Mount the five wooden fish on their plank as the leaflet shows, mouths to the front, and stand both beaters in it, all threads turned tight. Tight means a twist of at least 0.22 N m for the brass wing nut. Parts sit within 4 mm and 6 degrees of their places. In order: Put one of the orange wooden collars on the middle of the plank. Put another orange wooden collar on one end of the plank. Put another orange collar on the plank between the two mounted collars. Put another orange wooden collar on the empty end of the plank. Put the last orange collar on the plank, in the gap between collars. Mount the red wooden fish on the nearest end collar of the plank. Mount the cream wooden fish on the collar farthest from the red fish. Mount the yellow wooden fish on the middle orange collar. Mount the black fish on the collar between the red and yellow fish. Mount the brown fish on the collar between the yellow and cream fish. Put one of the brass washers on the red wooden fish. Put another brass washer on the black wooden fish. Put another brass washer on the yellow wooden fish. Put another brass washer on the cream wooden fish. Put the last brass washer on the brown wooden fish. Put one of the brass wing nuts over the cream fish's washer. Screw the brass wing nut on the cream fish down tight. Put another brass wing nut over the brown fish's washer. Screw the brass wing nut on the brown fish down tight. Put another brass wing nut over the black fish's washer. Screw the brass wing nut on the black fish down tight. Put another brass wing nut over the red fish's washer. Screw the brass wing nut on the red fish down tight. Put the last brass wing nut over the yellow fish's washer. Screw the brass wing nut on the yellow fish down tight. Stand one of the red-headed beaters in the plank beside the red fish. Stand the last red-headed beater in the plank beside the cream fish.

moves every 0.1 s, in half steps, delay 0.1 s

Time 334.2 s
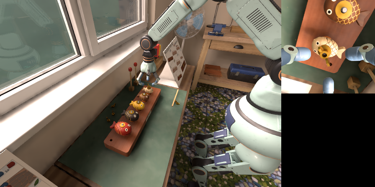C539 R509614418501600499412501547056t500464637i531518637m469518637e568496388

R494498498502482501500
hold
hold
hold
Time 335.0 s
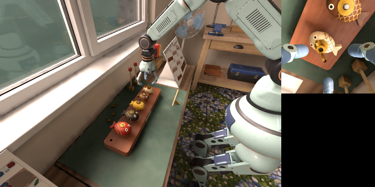C539 R507614421500600500408500540069t500458644i537522645m463521645e567497389

R495516511t500500501
R497518501
R498512489t500499500
R497504479t500499500
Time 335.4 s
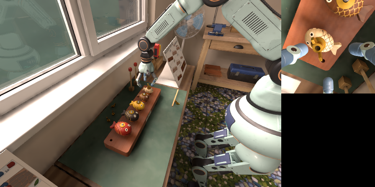C539 R507618421500600500408500540070t500458645i538522645m463521645e565500390

R484500473
R469500474
R459502489
R458502506
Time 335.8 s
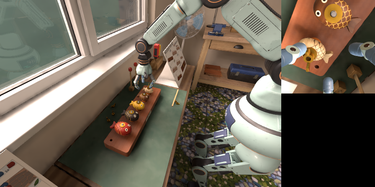C539 R501618417500600500408500540072t500455645i538522645m463521645e563502388

R466502523t500503500
R478500536
R498500542t500504500
R516502542t500504500
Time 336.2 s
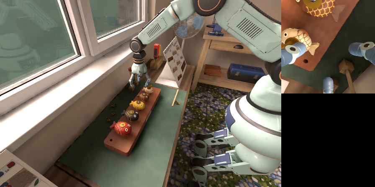C539 R496618423500600500408500540071t500456646i538522645m463521645e561507391

R532500528t500504500
R542500513
R543500493t500499500
R537500474t500497500
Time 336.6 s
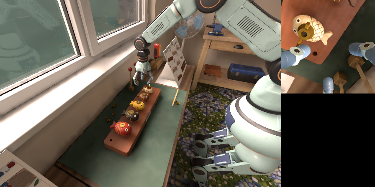C539 R504618427500600500408500540067t500462645i538522645m463521645e564503392

R520500463t500495500
R503500456t500494501
R483502460t500495501
R467500471t500496500
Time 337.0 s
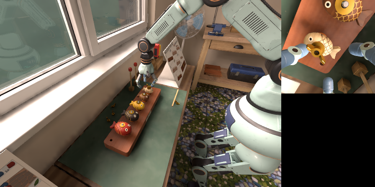C539 R505618418500600500408500540070t500457646i538522645m463521645e565500388

R458500491t500498500
R457502510500500500500t500501500
R466502526t500503500
R480502537t500505500
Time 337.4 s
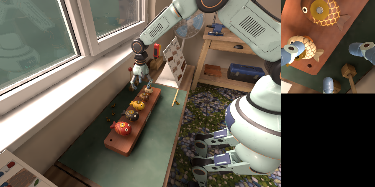C539 R497618419501600500408501540073t500452646i538522645m463521645e561505389

R499500540
R517500540t500506499
R533500529t500505499
R544500513
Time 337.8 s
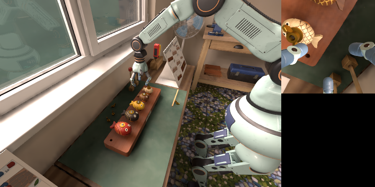C539 R499618427500600500408500540068t500460645i538522645m463521645e562506393

R543500490
R535502473t500497500
R518502462t500495501
R500500457t500494501
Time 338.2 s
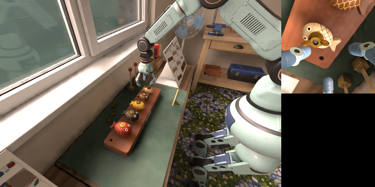C539 R507618423500600500408500540067t500461645i538522645m463521645e565500390

R479500462t500495501
R466500472t500496501
R458500491
R459502511t500501500
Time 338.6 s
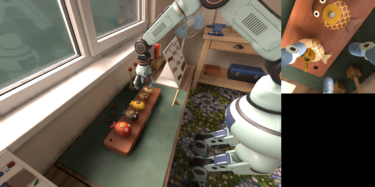C539 R500618417500600500408500540073t500453646i538522645m463521645e562502388

R468502529
R483502539t500504499
R501500542t500505499
R519500539t500506499
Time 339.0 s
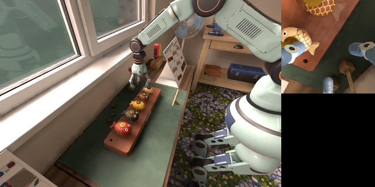C539 R497619424500600500408500540071t500455646i538522645m463521645e560507391

R535500526
R545500508t500502500
R542500487t500499500
R532500471t500497501
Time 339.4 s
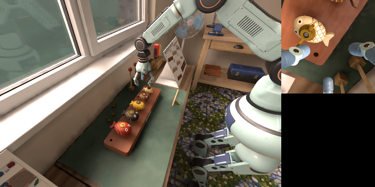C539 R505619426500600500408500540067t500462645i538522645m463521645e564503392

R515502460t500496501
R497502457t500494501
R478500464
R465500474t500497500
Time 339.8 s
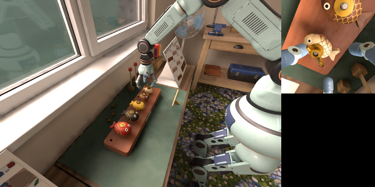C539 R505619418500600500408500540071t500456646i538522645m463521645e564500388

R457502496t500499500
R460502514t500501500
R470500531t500503500
R482498538i494497493m505497493
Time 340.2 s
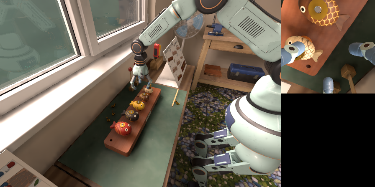C539 R497619420501600500408501540073t500453646i538522645m463521645e560506389

R489492527t500500501i489494488m510494488
R496484509502498501500i490494488m510494488
R521482494500484500500t500506498i500500501m500500501
R549484484500470500500t500510496i500500504m500500504
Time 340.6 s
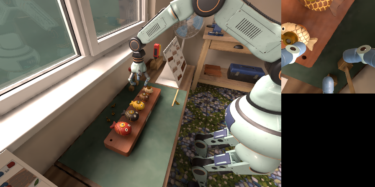C539 R497616422500600500407500535056t500456646i527516635m473516634e561505390

R561494481500466500500t500513493i496498501m504498501
R559504479500466500500t500511495i491495497m509495497
R547510483498472499500t500507496i492496496m508496496
R535508487498478499500t500497498i502501496m498501496
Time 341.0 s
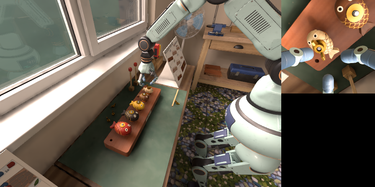C539 R509616419500600500401500512039t500470640i523513636m478513636e567497388

Rt500498494i503501497m497501497
R506500499t500499494
R501500498501500498500t500504495
Rt500501499i497499498m503499498
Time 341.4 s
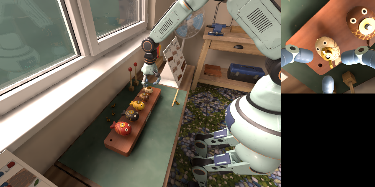C539 R511617418500600500400500507044t500469633i525514633m475514633e568495388

R500500500t500502500i494497497m506497497
R500502500500502500500t500507499i495498500m504498500
R500506500500514500500t500507499i497498501m503498501
R500512500497524501500
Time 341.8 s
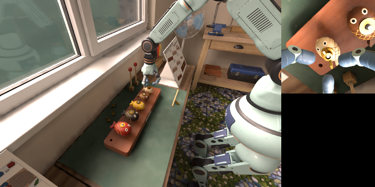C539 R511617418500600500401500511033t500475633i521512632m479512632e568496388

R499520502497518501500t500501499i498499499m502499499
R501524503t500506497i491495495m509495495
R500520500t500501499i497498498m503498499
R500516500t500505498i492495496m508496497
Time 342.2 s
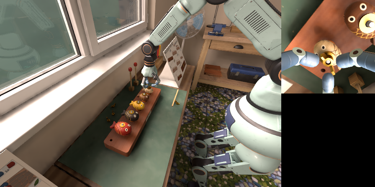C539 R511622418500600499402500519021t500479631i515509630m484509629e566498389

R500512500t500498502i504502503m496503503
R500508500m495504504
Rm493505504
Rm497502502
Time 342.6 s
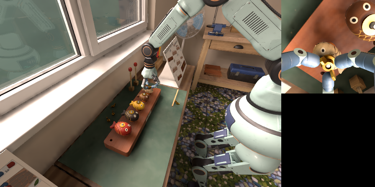C539 R511624418500600499402500519028t500478632i518510632m481511633e565499389

Rt500506500i496498501m504497500
Ri496498500
Ri496498500m505497499
Rt500504500i495497500m505497499
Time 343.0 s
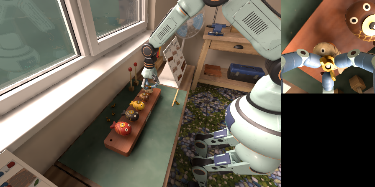C539 R511623418500600499402500519020t500483633i515509633m484509633e566499389

Rt500498500m505497500
Ri496497500
Ri500500499m505498500
Rm506498499
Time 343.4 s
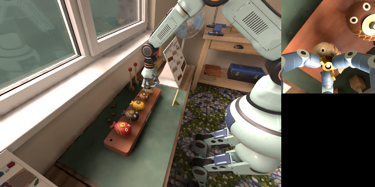C539 R511623418500600499402500519017t500481633i514508633m487506634e566499389

Rm506498499
Rt500501500i499499499m503500498
Rt500508496i489494493m512495491
Rt500515491i480489484m520490482
Rt500518486i475486476m525487474
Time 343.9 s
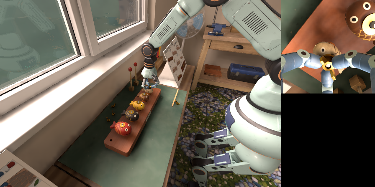C539 R511624418500600499402500519012t500484631i512507632m489505633e565499390

Rt500516488i476487478m524488476
hold
Rt500515489i476486478
hold
Rm525489476
hold
R502498497503506499500
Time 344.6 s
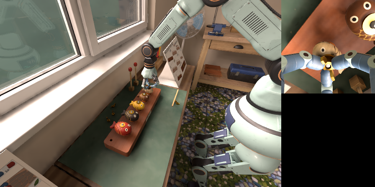C539 R511624418500600499402500519011t500486631i512507632m489504633e565500390

R501498496503532499500
R499498497500562500500
R499498497500588500500
R499498497500604500500
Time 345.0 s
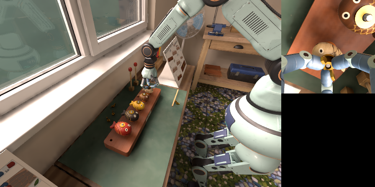C539 R511624418500600499413500549011t500486631i512507632m489504633e565499390

R498498496500610500500
R497498498503612499500
R497498498503612499500
R496498499502608501500
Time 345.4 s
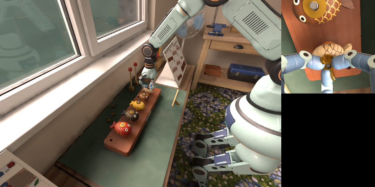C539 R512624418500600500477500597011t500486631i513507632m489504633e566499389

R496498499500584500500
R493498500500560500500
R493498500500550500500
R492498502503546499500
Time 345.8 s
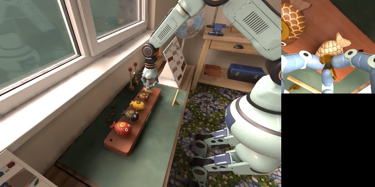C539 R512624418500600500533501594011t500486631i514506632m490505633e566499389

R493498503503542499500i474488477m523489476
R493498503500540500500
R493498503500532500500
R493498503500522500500i471490475m520487477
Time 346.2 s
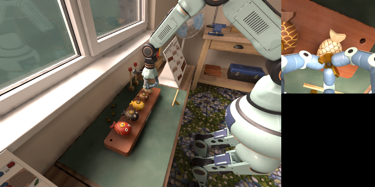C539 R512624418500600500559500581011t500486631i517504633m493507632e566499389

R492498504500516500500t500515488i472489477m519486477
R492498504500516500500
R492498504500516500500
R495500504500516500500
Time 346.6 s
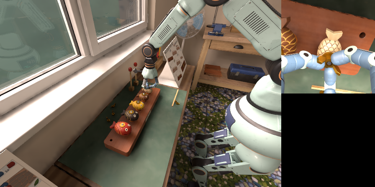C539 R512623418500600500568500573011t500486631i517503633m495507632e566499389

R495500504500516500500i471491476
R499500502500496500500
hold
hold
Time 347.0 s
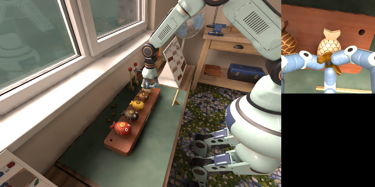C539 R512624418499600500569500572011t500486631i517504633m494506632e566499389

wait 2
Rt500511492i479491485m514489485
Rt500503498i492497497m505496497
Rt500499500i501500500m499501500
Rt500497500i503502500m497502500
Rt500494500i504503500m494503500
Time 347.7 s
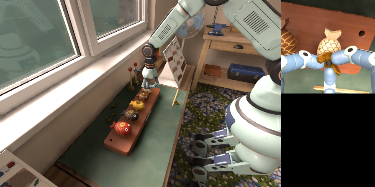C539 R512623418500600500569500572014t500484632i519504633m493507633e566499389

Rt500493500i503505499m489505499
Rt500493501i500506499m491503500
Ri497504499m494501500
Rt500497502
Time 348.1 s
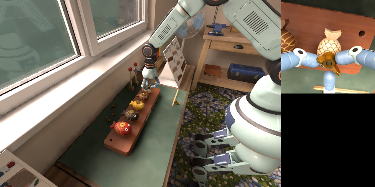C539 R512623418500600500570500572027t500477632i520510632m484511632e566499389

Ri497500500
hold
R500500500t500501500
hold
Rt500502500
Rt500502500
R500494500500498500500t500501499i501501500m498501500
R501474498502484501500
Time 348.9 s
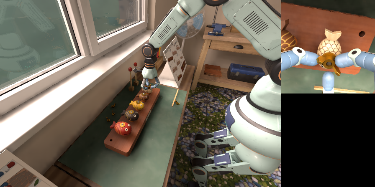C539 R511623418500600500569500572026t500477634i517510632m483510632e566499389

R504452498504464501500
R516440494506440499500
R531444487508420498500t500501500
R547462481508410498500
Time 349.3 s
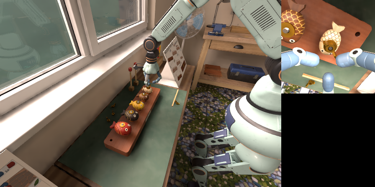C539 R515612416498600505533496594028t500477632i518511632m481511632e572489385

R560482475509408497500
R565502474511408495500
R564514473512410493500
R564524473513408492500
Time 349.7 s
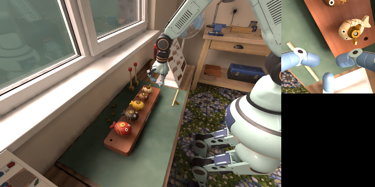C539 R529611411496599512464488592027t500478632i518511632m481511632e580481380

R563528474512410489500
R560532475512412489500
R557534476512416489500
R547530481511430488500
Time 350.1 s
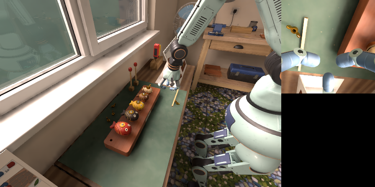C539 R542618406493598518413485548027t500478632i518511632m481511632e582479378

R536526486509444489500
R529522488508454491500
R526520491507460493500
R522518493506464492500
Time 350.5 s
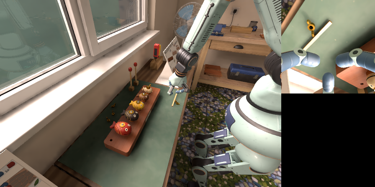C539 R549623403493597522401490511027t500478632i518511632m481511632e581480378

R519518493506468492500
R521520494506468494500
R521520494506464494500
R522522493507460490500
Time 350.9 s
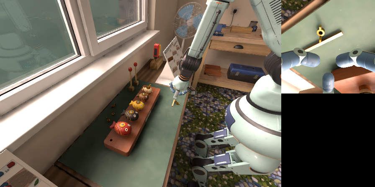C539 R553627402492597524401495485027t500478632i518511632m481511632e578482378

R522528493509456489500
R519536496509454489500
R512538501507458490500
R506524502503474495500
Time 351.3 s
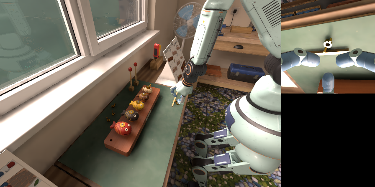C539 R557634401491596527411505454027t500478632i518511632m481511632e572488380

hold
hold
hold
R504502498499520504500t500495500i505503500m495502500
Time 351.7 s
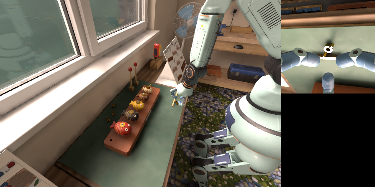C539 R557635401490596528413505451027t500478632i518511632m481511632e571489381

R508508498497536508500
R506522502498526506500
R499534509
R495540511
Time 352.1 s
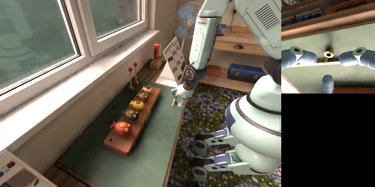C539 R558640402491596528406501467037t500473632i523513632m477513632e568493382

R495538511t500507500i496498500m504498500
R498524506t500506500
hold
R500502500t500503500i497498501m504498500
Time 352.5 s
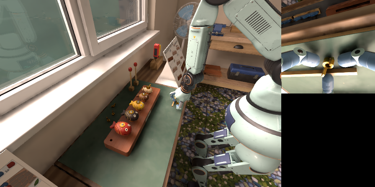C539 R558645403491596528406501467028t500479632i519512632m480511632e564498385

Ri497498501m504498500
Rt500503500i497498501m504498500
Rt500503500i497498500m504498500
Rt500504500i496497500m504498500
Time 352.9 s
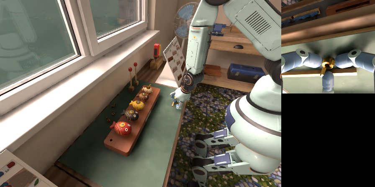C539 R558645403491596528406501467021t500482633i516510632m484509632e564498385

Rt500504500i496497500m504498500
Rt500504500i496497500m504498500
Rt500499500i496498500m504497500
Ri501500500m504497500
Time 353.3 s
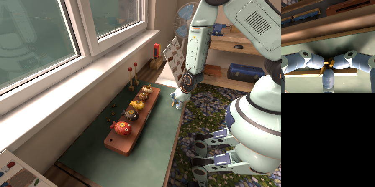C539 R558645403491596528406501467013t500485633i512507633m488508633e564498385

Ri501500500m504497500
Rt500502499i499499499m501499499
R500500500t500505498i495497497m503498497
Ri494497497
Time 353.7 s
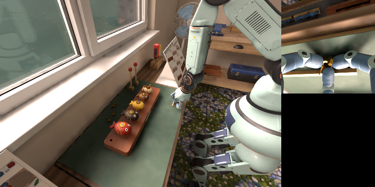C539 R558645403491596528406501467011t500484633i511507632m490507633e564498385

Rm503497497
R500502500
R500504500i496497498
R500506500
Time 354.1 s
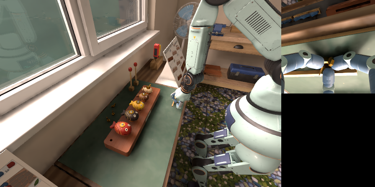C539 R558645403491596528406501466011t500485632i510507632m489507632e564498385

Rm504496497
R500506500t500504498i496496497m505496496
Ri495495497m506495496
Rt500505497i495495496m506495495
hold
Rt500506497i493494495m508494494
R500506500
R498502499
R493482496498494499500
R486460493498486499500
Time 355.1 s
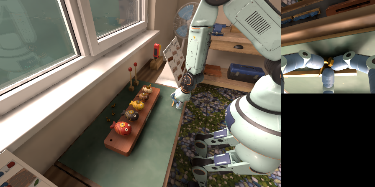C539 R557644403491596528406501465011t500484633i510506632m490506632e565497384

R464444493498474499500
R442442493498466496500
R440452493498466496500
R446464495498470499500
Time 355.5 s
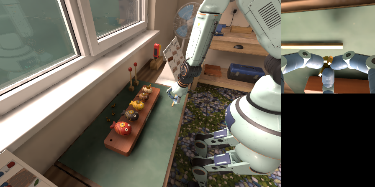C539 R547632401487596524416503445011t500484633i510506632m490506632e572487379

R452472499498474499500
R458478498498478499500
R461480498498480499500
R464482500500482500500
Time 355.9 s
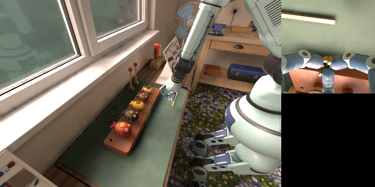C539 R537627400484597521427503432011t500484633i510506632m490506632e575485378

R464482500500482500500t500507496m507495495
R463484497500482500500
R460482499500480500500
R457482500500478500500
